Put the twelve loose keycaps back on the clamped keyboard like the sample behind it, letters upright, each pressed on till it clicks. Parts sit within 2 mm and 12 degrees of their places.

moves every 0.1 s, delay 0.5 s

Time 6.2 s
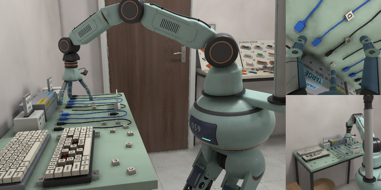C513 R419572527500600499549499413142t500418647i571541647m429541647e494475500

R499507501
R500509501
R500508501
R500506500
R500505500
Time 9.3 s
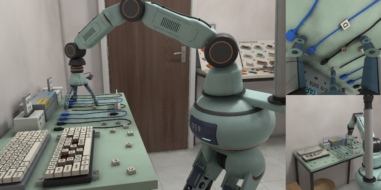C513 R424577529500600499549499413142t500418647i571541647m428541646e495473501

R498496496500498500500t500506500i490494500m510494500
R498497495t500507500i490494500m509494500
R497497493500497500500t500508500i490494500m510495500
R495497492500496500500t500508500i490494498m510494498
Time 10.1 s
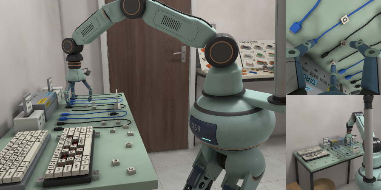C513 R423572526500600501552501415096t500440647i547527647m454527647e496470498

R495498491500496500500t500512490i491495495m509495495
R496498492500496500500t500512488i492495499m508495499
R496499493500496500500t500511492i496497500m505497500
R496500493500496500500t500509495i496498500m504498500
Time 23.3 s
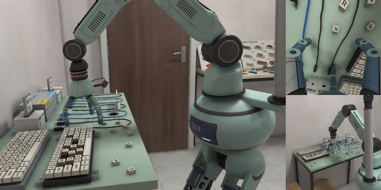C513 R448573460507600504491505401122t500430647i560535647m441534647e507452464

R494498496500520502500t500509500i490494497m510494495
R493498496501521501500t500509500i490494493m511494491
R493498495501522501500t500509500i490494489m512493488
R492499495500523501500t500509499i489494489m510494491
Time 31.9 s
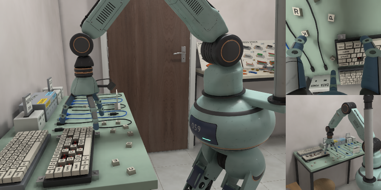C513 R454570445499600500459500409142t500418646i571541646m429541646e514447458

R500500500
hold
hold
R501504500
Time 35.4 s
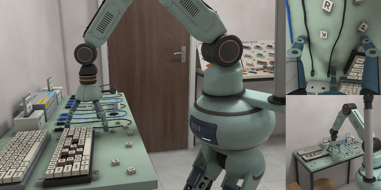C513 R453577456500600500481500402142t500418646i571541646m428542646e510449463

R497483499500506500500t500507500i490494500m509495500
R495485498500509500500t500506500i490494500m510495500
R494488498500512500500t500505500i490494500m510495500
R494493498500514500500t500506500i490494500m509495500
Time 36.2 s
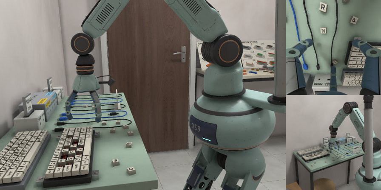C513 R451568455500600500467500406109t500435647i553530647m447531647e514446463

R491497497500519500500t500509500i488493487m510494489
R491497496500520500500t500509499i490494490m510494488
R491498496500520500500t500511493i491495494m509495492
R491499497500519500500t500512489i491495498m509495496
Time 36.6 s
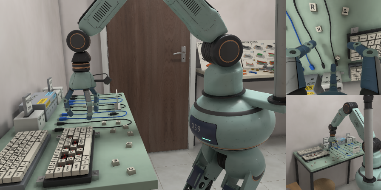C513 R448566454501600500445500416085t500443647i541523647m458524647e513446463

R491499497500519500500t500512488i494497499m508495499
R492499497500519500500t500511492i495497500m505497500
R492500496500519500500t500508496i497499500m504498500
R492503497500519500500t500507499m502499500
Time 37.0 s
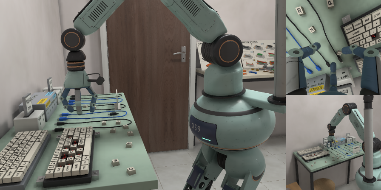C513 R444565453501600500424501436056t500455646i527515634m472516635e511448463

R492505497500518500500t500505500
R492507497500517500500t500505500
R492508497500516501500
R493509498500515501500
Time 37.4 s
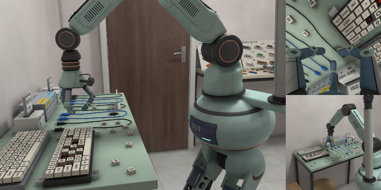C513 R441565452501600500408501460034t500471633i520511633m480511633e510450462

R495509498500512500500
R496509498500511500500
R495508498500510500500
R496507499500508500500
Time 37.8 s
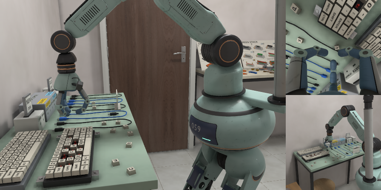C513 R437567451501600500401501486028t500477633i518511633m482511633e507453461

R498506499500506500500
R498504499499504500500
R498503499499504500500
hold
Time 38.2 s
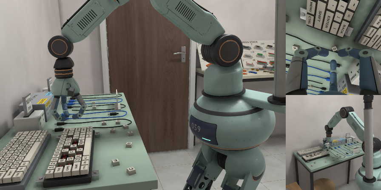C513 R435571450500600500400500505027t500478633i518511633m482511633e504457461

hold
hold
hold
hold
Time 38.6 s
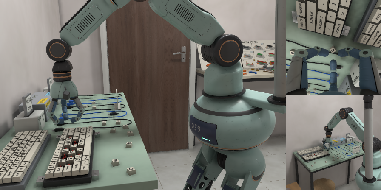C513 R433573449501600500401501513027t500478633i518511633m482511633e502459460

R501507502501498501500
R502514504501496501500
R502517503500496500500
R501514502
R500510501
R500507501t500504500i495497500m504497500
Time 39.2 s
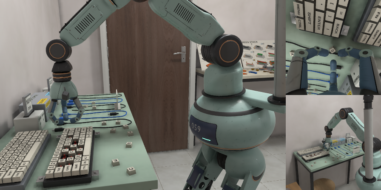C513 R433573449501600500401501515027t500478633i518511633m482511633e502459460

R500505500
R500503500t500504500i495497500m505497500
Rt500504500i495497500m505498500
Rt500499500i500500499m505498500
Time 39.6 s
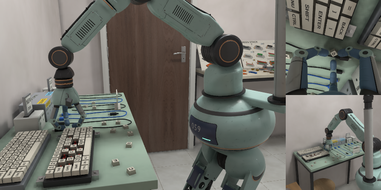C513 R434579450500600500401500510027t500478633i518511633m482511633e500462460

Rt500500499i498499498m501500499
Rt500503498i495497497m504498497
Ri494497497m504498497
hold
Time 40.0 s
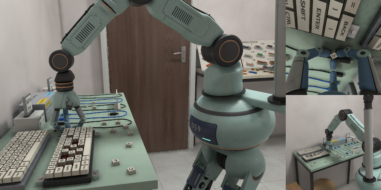C513 R434582451500600500401500510019t500482633i514509633m485508633e500463460

hold
hold
hold
R501493497500499500500
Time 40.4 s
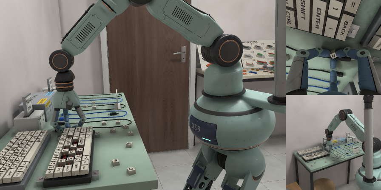C513 R434582451500600500401500510018t500482633i514508633m486508633e500463460

R501484494500496500500
R504477484500486500500
R507475472500475500500
R509479462500466500500
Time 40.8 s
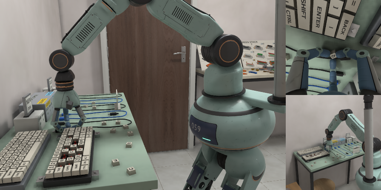C513 R434581451500600500401500510017t500482633i513508633m485507632e500463461

R511488457500461500500
R511493456500459500500
R512495456500459500500
R512496456500459500500
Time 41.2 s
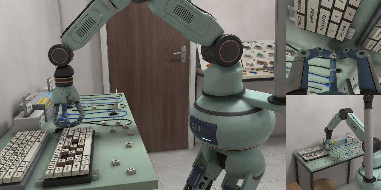C513 R435576448500600500400500501017t500483633i513508633m485508633e502460459

R511496456500459500500
R512497456500458500500
R512497456500458500500
R512499455500459500500
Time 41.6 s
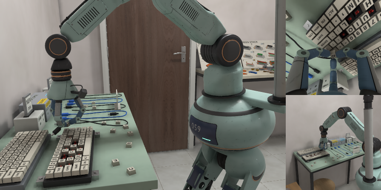C513 R439569430500600500415500448017t500482633i513508633m485509633e507457452

R512501456499459500500
R511502457499459500500
R511503458500460500500
R510505463500465500500
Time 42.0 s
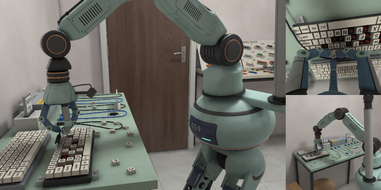C513 R443568411500600501461500408017t500483633i513508633m485509633e509459443

R508505469500471500500
R505503479499480500500
R503502486499487500500
R501501494
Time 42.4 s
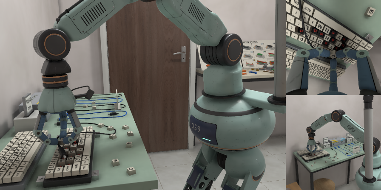C513 R447568392500600500522500402017t500482633i513508633m485509633e511463434

hold
R500500501500500500500
hold
hold
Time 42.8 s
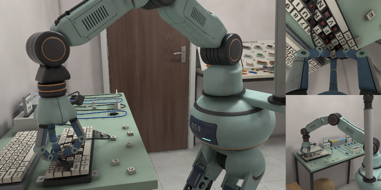C513 R451569378500600501561500421017t500482633i513508633m485509633e511469427

R500501500
R499504502500499500500
R497508503
R497510503
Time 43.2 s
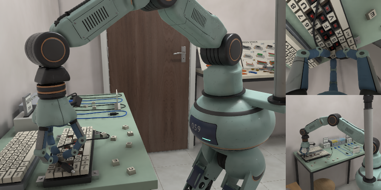C513 R451570376500600500565500424017t500482633i513508633m485509634e511470426

R499510501
R500508500t500501499m502499499
R500505500i499499500
Rt500499500i501500501m499501501
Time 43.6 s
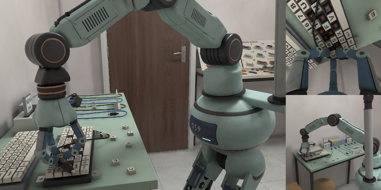C513 R451570377500600500566500425017t500482633i513508633m485509634e511470426

R500502500500499501500t500497501i505502502m496503502
Rt500496502i507504502m494504503
R501501500500500500500m493504503
Ri505503501m493504503
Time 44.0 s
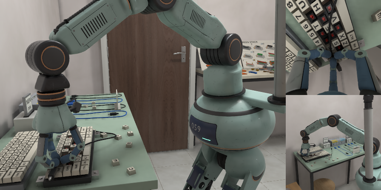C513 R450574377500600500566500425009t500485631i509506631m490505630e510472426

Rt500499500m493504503
Ri501501500m493504504
Rm493504504
hold
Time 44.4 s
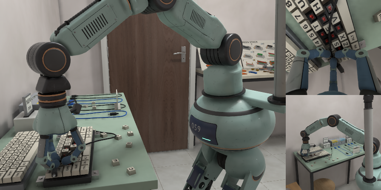C513 R450575378499600500567500425013t500483632i512507632m489506630e510472426

Rm494504505
Rm494504505
hold
hold
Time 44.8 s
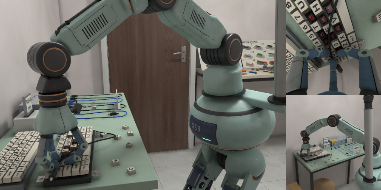C513 R450575378500600500566500425020t500481633i517510633m486508630e510472426

R500500500t500505500i496497500m503499502
R500498500m504499501
R500498501t500505500i496497500m505498500
Rt500504500i495497500m506497499
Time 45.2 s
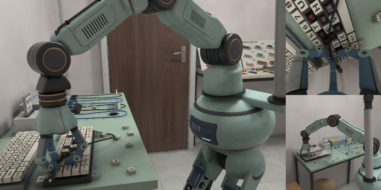C513 R450575378500600500566500425022t500481633i517510633m483509632e510472426

Rt500504500m506497499
Rt500505500i495497500m506497499
R500501499t500505500i495497500m505497500
R500502499t500505500i495497500m505497500
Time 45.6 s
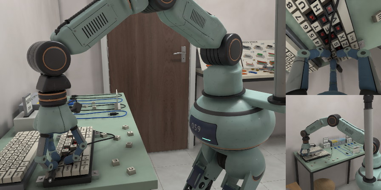C513 R450574378500600500566500425018t500484633i514508633m484509634e510471426

R500504500t500506499i495497499m505497499
R500505500500501500500t500501499i495497499m501499499
R501506500500505500500i494497499
R501506500500509499500t500506496i494496495m507496496
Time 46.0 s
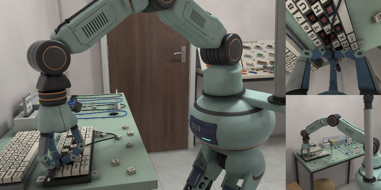C513 R450574378500600500566500425007t500489633i509505633m489506633e510471426

R500509500t500515490i484491484m517490486
R500512501t500521482i477487472m524486475
R501514501501501500500t500521482i476485470m525485472
R501515502m525485473
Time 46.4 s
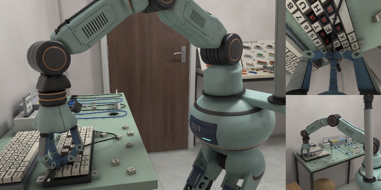C513 R450574378500600500566500425001t500492634i505503634m491505633e510472426

R501515502i476485472
hold
hold
R501516502
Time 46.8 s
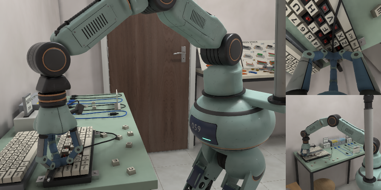C513 R450575377500600499560500420000t500494631i504503632m493504631e510472426

R501517502
R501519502
Rm525485474
R501519502
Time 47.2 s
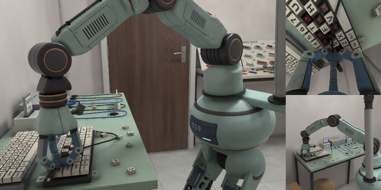C513 R450575377499600499559500419000t500495631i504503631m493504631e510472426

hold
hold
R501510502t500517486i478486476m522487478
R504502503t500505494i491494489m510494490
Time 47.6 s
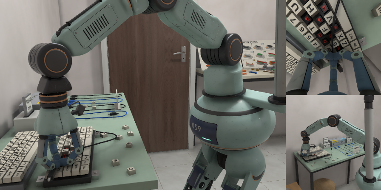C513 R450575377499600499559500420000t500495631i504503631m493504631e510472426

R516492508501504499500t500490501i508503499m495503499
R533484515501508499500t500484503i515507501m489507502
R546486519500511500500m488507503
R553496521500513500500t500492502m492505503
R549504519501512499500t500498499
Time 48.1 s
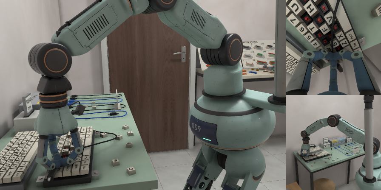C513 R450575377499600499559500419000t500494631i504503631m493504631e510472426

R539507516501509499500
R527507511500507499500
R518505507500505499500
R509503503
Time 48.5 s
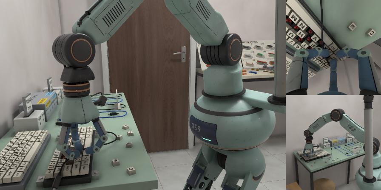C513 R466571384499600499549500413023t500480633i516509632m483510632e517459430

hold
R500500500
hold
hold
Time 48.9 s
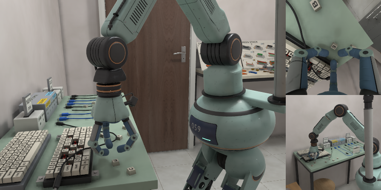C513 R481573390499600500537500407026t500479632i518510632m482511633e525450433

R499507500
R498514501
R499517501
R500516501
R500512500
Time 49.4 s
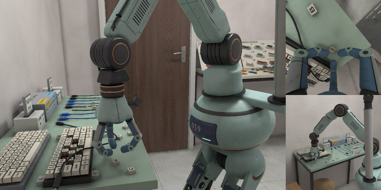C513 R482573390500600500536500407026t500479632i518510632m482511633e526449433

R500507500t500505501i496498501m504497500
R500504500
R500503500t500505500i496498500m504497500
Rt500504500i495497500m505497500
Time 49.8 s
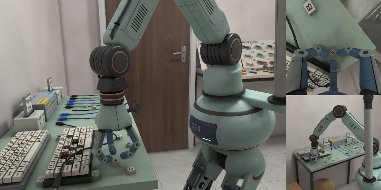C513 R482579390500600500536500407026t500479632i518510632m482511633e524451432

Rt500504500i495497500
Rt500500499i497499498m502499498
Rt500501497i496498496m503498496
hold
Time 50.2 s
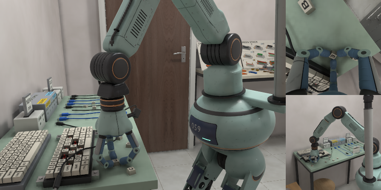C513 R482582390500600500536500407019t500483633i516509633m485509633e523454431

Rt500501499i497499498m503499498
R500499500
R499493500500501500500
R497486500500505500500
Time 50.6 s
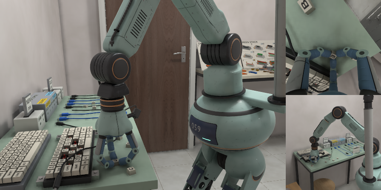C513 R482582390500600500536500407016t500484633i514508634m486508633e523454431

R490480499500515500500
R483478499500525500500
R477481498500534500500
R474487497500540499500
